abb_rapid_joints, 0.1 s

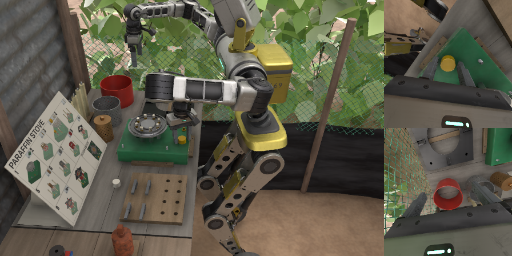R joints 106 70 -97 100 -83 97 -138, 423 -363 236, 0 0 -100, 19 98 0, 110. L joints 103 7 -124 124 -97 56 -138, 261 20 60, 0 0 -100, 95 30 0, 46. Torso joints 397. Base. Camera 363 1114 947, -10 -79 -60, -99 13 0
T_ROB_R: MoveAbsJ [106.4,69.5,-97.1,100.5,-82.7,97.0,-138.0], vmax, fine, tool0;
T_ROB_R: g_MoveTo 110.0;
T_ROB_L: MoveAbsJ [103.5,7.3,-124.3,124.1,-97.4,55.7,-137.6], vmax, fine, tool0;
T_ROB_L: g_MoveTo 46.0;
Set_torso [396.6];
Set_base [0.0,0.0,0.0];

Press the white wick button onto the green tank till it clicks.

T_ROB_L: MoveAbsJ [103.5,7.4,-124.3,124.1,-97.4,55.7,-137.7], vmax, fine, tool0;
